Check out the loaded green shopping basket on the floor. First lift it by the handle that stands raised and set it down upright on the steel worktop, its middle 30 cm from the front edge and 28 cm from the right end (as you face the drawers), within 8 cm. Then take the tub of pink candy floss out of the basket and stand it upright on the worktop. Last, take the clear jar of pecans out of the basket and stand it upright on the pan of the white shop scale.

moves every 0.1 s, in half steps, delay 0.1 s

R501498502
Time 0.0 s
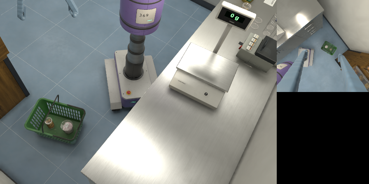C559 R424696461500600500402500482190e494552535

R498508501
R494524500
R489552498499502503500
R487576498500504506500
R484594497501506508500
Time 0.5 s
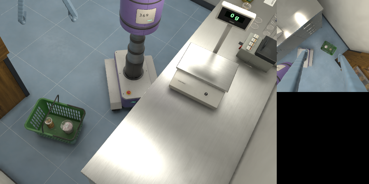C559 R422705460499600500401499483190e492554533

R482602496501506508500
R480606496499506509500
R478606497498506511497
R480606498498508511500
R480604496500508513492
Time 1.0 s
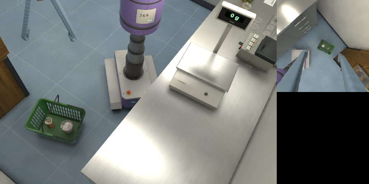C559 R417733459491600501401491489187e485561523

R479606495500508513500
R482606496498508513492
R480606498498508513500
R478604499499508515491
R480602496499508515500
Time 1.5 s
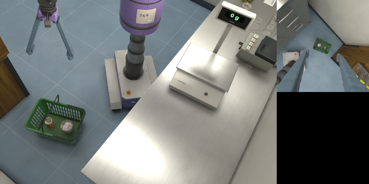C559 R411763458481598503402481496169e476573509

R482600496498508513500
R480594498500508513490
R481590500500508513500
R484588497498508513490
R482588498498508513500
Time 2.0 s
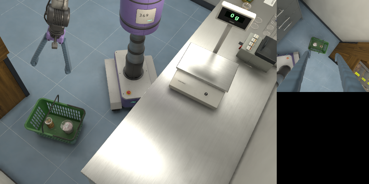C559 R407790457471595505405470504149e469590493

R478590499498508513490
R478594497498508513500
R480600496498508513489
R478602497499508515500
R478604497499508515490
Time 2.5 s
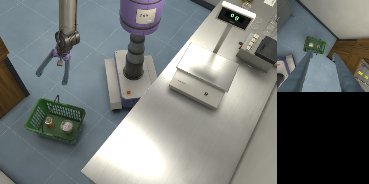C559 R402817456461592508409461511123e463613478

R477604495498508513500
R475604496498506511491
R476604498499506511500
R478604497498506511491
R478606497498504511500
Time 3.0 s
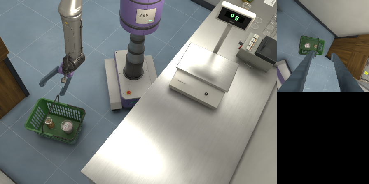C559 R397846455453588512414452517099e460644465

R478604497498504511493
R476604498499504509500
R478604497498502505494
R476604498497500503500
R475604500
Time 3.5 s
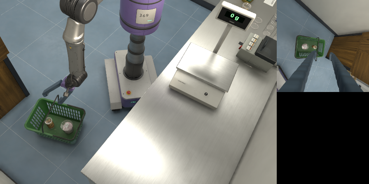C559 R392876455449585514418447521082e459677460

R475606500
R473606501
R471600502
R472594503497498503497
R476574504
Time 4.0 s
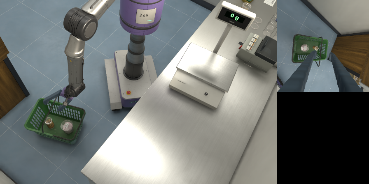C559 R385904455449585514418447521082e457707464

R482550502
R487524500
R494510500
hold
hold
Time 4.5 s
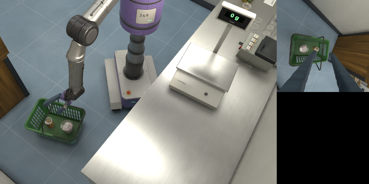C559 R382915456448584513419446521079e457722468

hold
hold
hold
R499494503
hold
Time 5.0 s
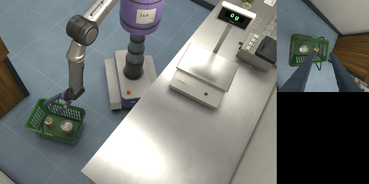C559 R382915456447584513419446521079e457722468

hold
hold
R495510504500500500495
R488526508500500500483
R479544513
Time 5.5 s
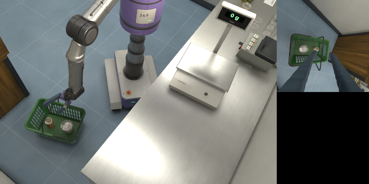C559 R382916456448584513418446521070e456722469

R471554514500498500492
R470556517
R470550512498498501496
R475540508
R480530505
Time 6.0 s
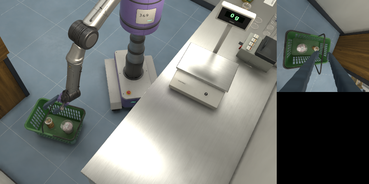C559 R374930460448584514418446520050e455739477

R489514499
R496504499
hold
R500498500498500501460
R500498500500500500460
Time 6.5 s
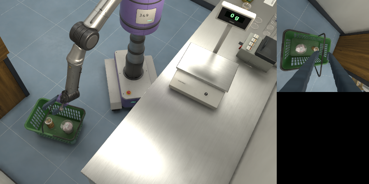C559 R372933460448584513418446520050e455745481

R500496500500500500460
R500496500500500500479
hold
hold
R500494500
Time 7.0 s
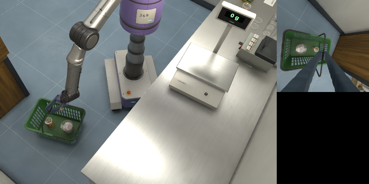C559 R373933460448584513418446520003e455745481

R508484499
R516472497
R523458494
R532450493
R533450491
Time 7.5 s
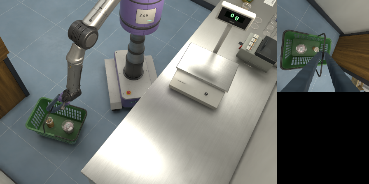C559 R376928459448584512418446520004e455739477

R535454492
R536460494
R537460491
R537458491
R534452495
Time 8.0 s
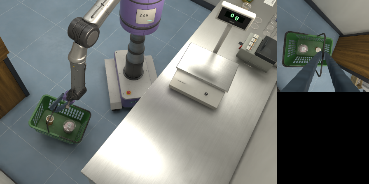C559 R386919457447584511418446521004e458726469

R523436499
R507418496
R500400500
R500386506
R497378503
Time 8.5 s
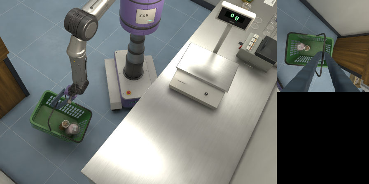C559 R390900456448585510418447520004e458707463

R496378499
R497378497
R497378497
R498380501
R499382504
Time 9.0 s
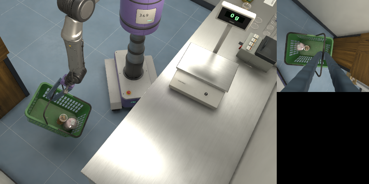C559 R390870456448585510418447521004e456676462

R499380498
R499380496
R497380497
R497380499
R498380501
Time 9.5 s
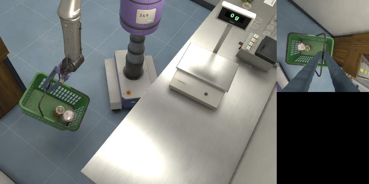C559 R390839457448585512418447520004e459647465

R499382496
R499390496
R499402498
R499426498
R499446498
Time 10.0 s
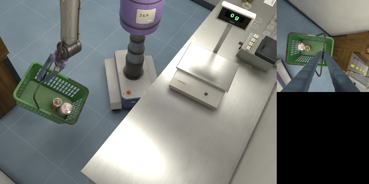C559 R390813457449585513418447520004e464622472

R500470500
hold
hold
R499494496
hold
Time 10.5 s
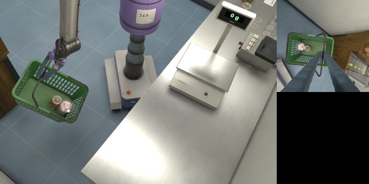C559 R390809456449585515418447520004e465617473

hold
hold
hold
hold
hold
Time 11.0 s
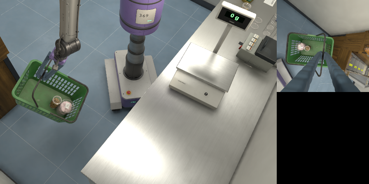C559 R389809456448584514418446520004e465617473

R503490508500500500500
hold
R502492495
R508476493
R520460495
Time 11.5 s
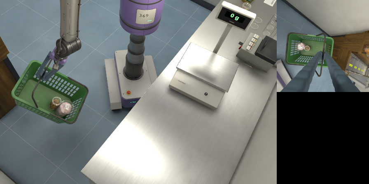C559 R390808455448584512418446521004e465617473

R532444493506500498500
R539430478
R547412471
R552398472
R555394475496496501500
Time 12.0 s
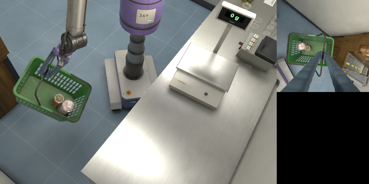C559 R399792451448584514418446519004e475606475

R556396472498492501500
R556396472500488500500
R556394472498484501500
R555394475497482499500
R554394473497482499500
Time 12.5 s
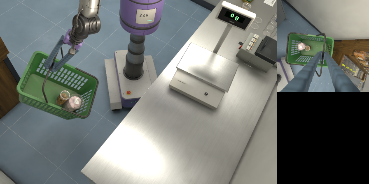C559 R414766444447584507416446511004e492585484

R554394473500482500500
R555396470500480500500
R557396470498478501500
R557394474498478501500
R556396472497476499500
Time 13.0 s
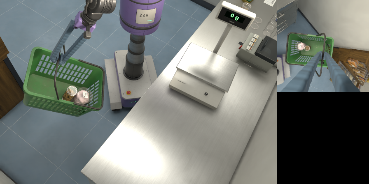C559 R429740436446584498416446494004e507566500

R557398470497476499500
R559398469497474499500
R561398468497474499500
R565400467497474499500
R564404465498474501500
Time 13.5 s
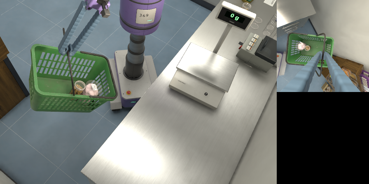C559 R445714429449585485419447474004e519552520

R567406462498472501500
R570408463497472499500
R574412462495472498500
R575416459495472498500
R581418457497472499500
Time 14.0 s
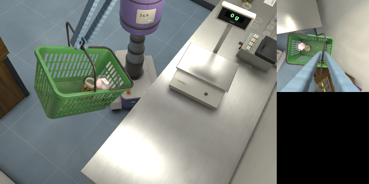C559 R463692419455585471429447454004e528545537

R582424457500474500500
R587432451498474501500
R591438452497472499500
R593442451497472497500
R593448451497474497500
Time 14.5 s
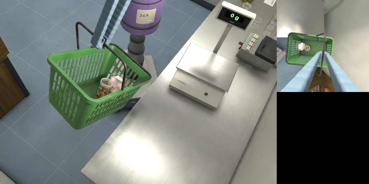C559 R486676407463585462443447438004e533542546

R598458447497474499500
R600466447498476501500
R599474449498478501500
R602480446497476499500
R604490445496476495500
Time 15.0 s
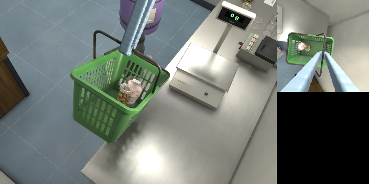C559 R512668393472585455458447426004e538543544

R598494447497480497500
R597498450498482501500
R601508448498482501500
R604514445497482497500
R597514450496486495500
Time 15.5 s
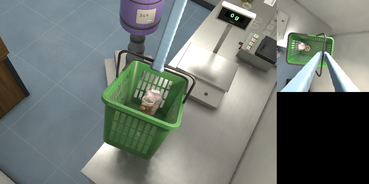C559 R540670378481585451472447420004e543546533

R589516452497492499500
R591524450498496501500
R588534449
R574534456496496495500
R549528470
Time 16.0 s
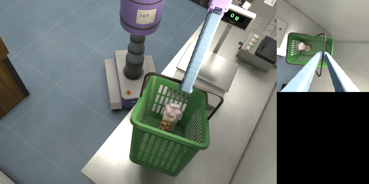C559 R565680363483585450475447419004e554554517

R527524480
R509520478
R495514472
R488508466
R484508459
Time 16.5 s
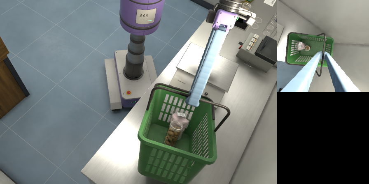C559 R570687355485585449476447419004e557559508

R481510451
R482512449
R484514448
R482516449
R482522449
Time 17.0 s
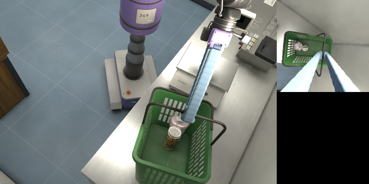C559 R565693341485585450476448418004e557567496

R485524450
R485520457
R484518461
R488520464
R491516474
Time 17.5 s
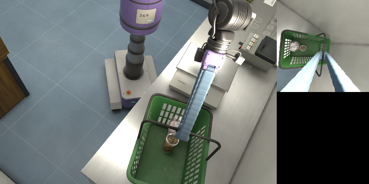C559 R561701328485585450476448418004e556577484

R492508484
R494502489
R497502491
hold
R499496504
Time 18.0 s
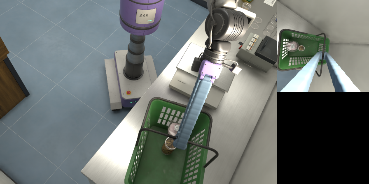C559 R560704323485585449476447419004e556582479

hold
hold
hold
hold
hold
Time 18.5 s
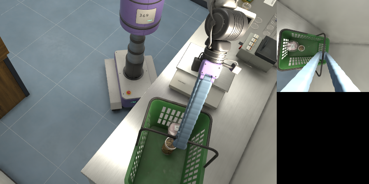C559 R560704323485585449476447419004e556582479

hold
R499500503498500501539
hold
hold
hold
